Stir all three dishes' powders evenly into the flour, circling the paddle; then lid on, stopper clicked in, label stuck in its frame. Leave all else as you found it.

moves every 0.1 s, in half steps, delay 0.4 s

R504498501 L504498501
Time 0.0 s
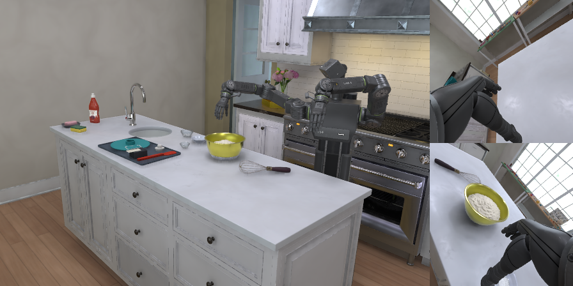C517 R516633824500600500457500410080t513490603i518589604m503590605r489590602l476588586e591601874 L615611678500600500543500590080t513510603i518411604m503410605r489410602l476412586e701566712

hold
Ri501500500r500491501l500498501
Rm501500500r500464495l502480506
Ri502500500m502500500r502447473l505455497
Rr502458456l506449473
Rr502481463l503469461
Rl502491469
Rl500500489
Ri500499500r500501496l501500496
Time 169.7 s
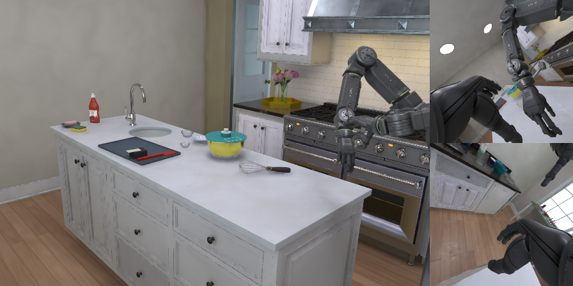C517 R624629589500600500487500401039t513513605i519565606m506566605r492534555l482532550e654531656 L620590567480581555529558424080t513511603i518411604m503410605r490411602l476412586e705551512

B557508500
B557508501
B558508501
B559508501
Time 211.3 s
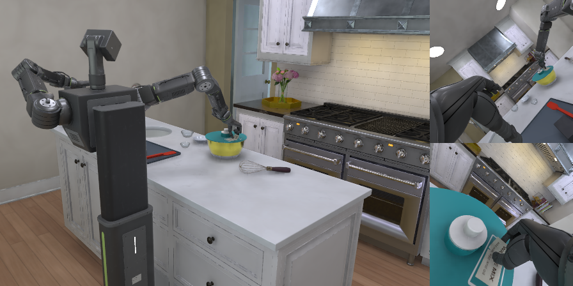C517 R528646758506600503586493550005t513528603i513554605m506536563r491533555l482533550e483558688 L342590753552581526428558462080t513511603i518411604m503410605r490411602l476412586e296551663

Rt499494501
R499502496
Rt499492500i500503500
R499504496t499491500
hold
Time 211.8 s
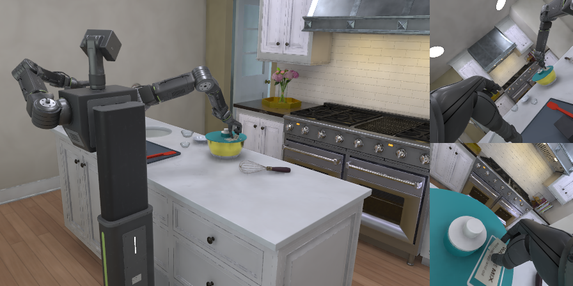C517 R529646758506600503586493550008t513525605i513554605m506536563r491533555l482533550e483558688 L342590753552581526428558462080t513511603i518411604m503410605r490411602l476412586e296551663

hold
hold
R500498498
R506494501
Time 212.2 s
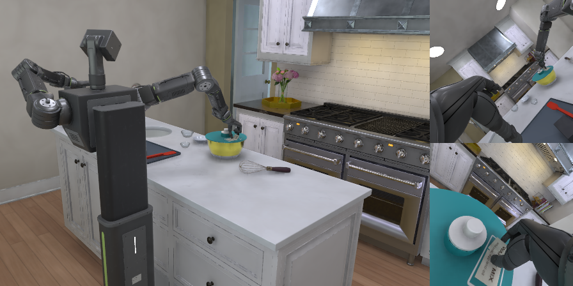C517 R529646758506600503586493550010t513522605i513555605m506536563r491533555l482533550e483558688 L342590753552581526428558462080t513511603i518411604m503410605r490411602l476412586e296551663

R517492508
R526492514t500502500i500497500m500500499
R528494516t501510498i501493498m500500498r500501498l500500499
R524498513t501504500i500501500m499500500r500501500l501500500
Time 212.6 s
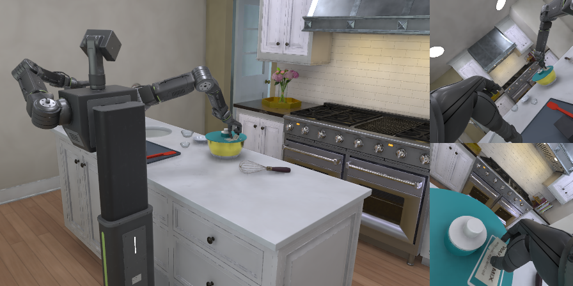C517 R529646758506600503586493550015t512519605i513557605m506536563r491533555l482533550e483558688 L342590753552581526428558462080t513511603i518411604m503410605r490411602l476412586e296551663

R517504506t501502500
R510506503m500500501l500500501
R504508499
R500508498
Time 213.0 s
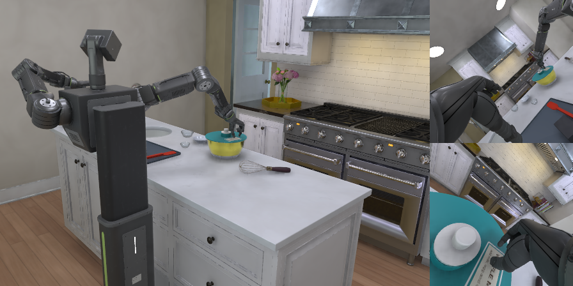C517 R532645760506600503586494550013t512519604i513554605m506536562r491533555l482533550e483558692 L342590753552581526428558462080t513511603i518411604m503410605r490411602l476412586e296551663

Rt500501500
R500504498
R502498500
R498492498
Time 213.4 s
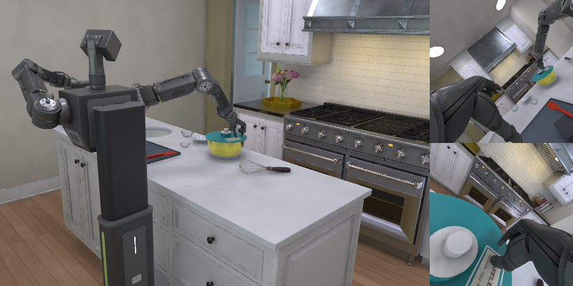C517 R535646762506600503586493550012t513521604i513557605m505536563r491534555l482533550e483559694 L342590753552581526428558462080t513511603i518411604m503410605r490411602l476412586e296551663

R487486490
R473482478
R456486468e501482462
R449494463
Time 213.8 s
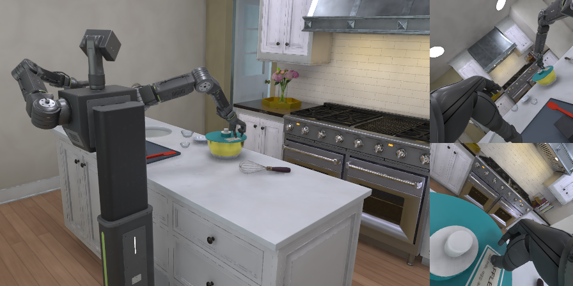C517 R535646762506600503586493550012t513522604i513557605m505536563r491534555l482533550e483560694 L342590753552581526428558462080t513511603i518411604m503410605r490411602l476412586e296551663

R454506468
R469514478
R483518488
R493516495
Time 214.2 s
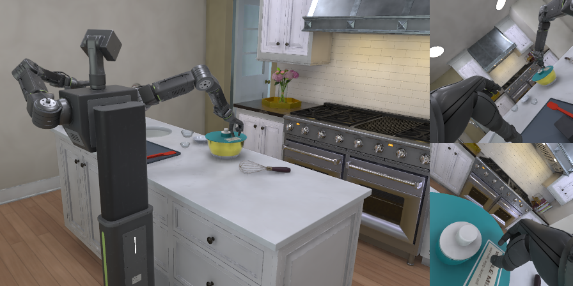C517 R529643758506600503586493550012t513522604i513557605m505536563r491534555l482533550e483556690 L342590753552581526428558462080t513511603i518411604m503410605r490411602l476412586e296551663

hold
R501504496t500499500
R502498498
R502486500t500497501
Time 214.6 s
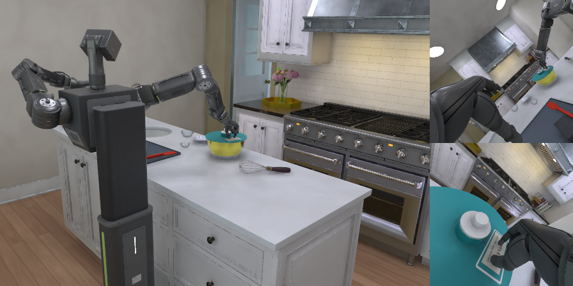C517 R524646755506600504586493550012t513522604i513557605m505536563r491534555l482533550e483556685 L342590753552581526428558462080t513511603i518411604m503410605r490411602l476412586e296551663

R504466501t500497501
R506444501
R508430501t500500499
R508430501t500501500e482462496
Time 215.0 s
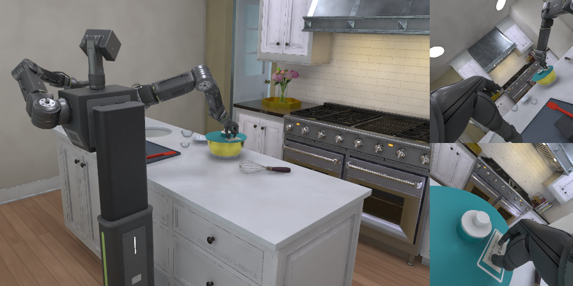C517 R524646755506600503586493550011t513523604i513557605m505536563r491534555l482533550e483556685 L342590753552581526428558462080t513511603i518411604m503410605r490411602l476412586e296551663

R508440501
R506456501
R504476501
hold
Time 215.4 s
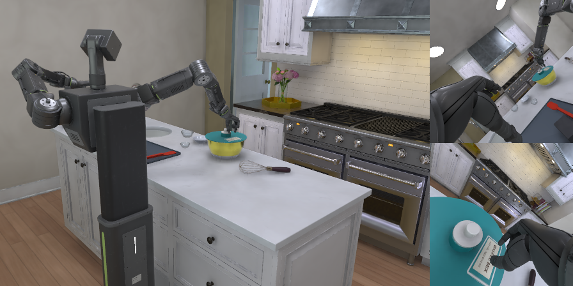C517 R525636756506600503586493550013t513521604i513557605m505536563r491534555l482533550e481550685 L342590753552581526428558462080t513511603i518411604m503410605r490411602l476412586e296551663

hold
hold
hold
hold
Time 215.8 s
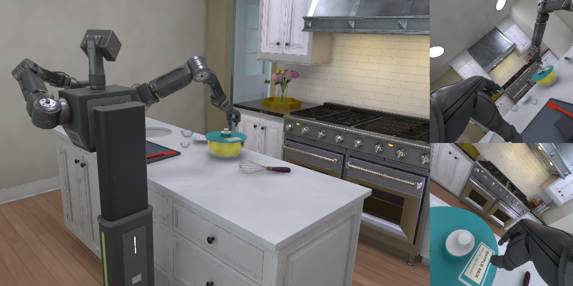C517 R526629756506600503586493550012t513522605i513557605m505536563r491534555l482533550e479546684 L342590753552581526428558462080t513511603i518411604m503410605r490411602l476412586e296551663

hold
hold
hold
hold
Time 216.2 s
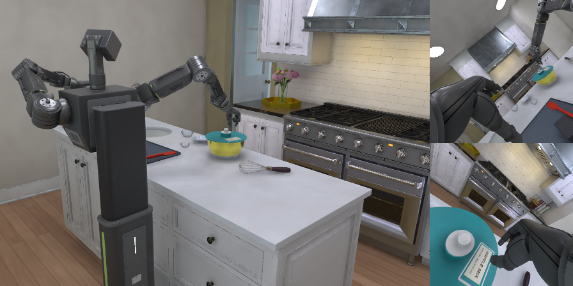C517 R526629756506600503586493550012t513522605i513557605m505536563r491534555l482533550e479546684 L342590753552581526428558462080t513511603i518411604m503410605r490411602l476412586e296551663

hold
hold
hold
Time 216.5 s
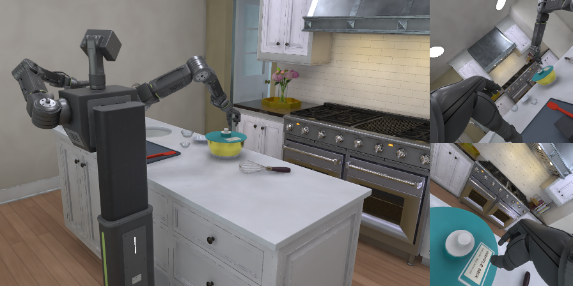C517 R526629756506600503586493550012t513522605i513557605m505536563r491534555l482533550e479546684 L342590753552581526428558462080t513511603i518411604m503410605r490411602l476412586e296551663

hold
hold
hold
hold
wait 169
done
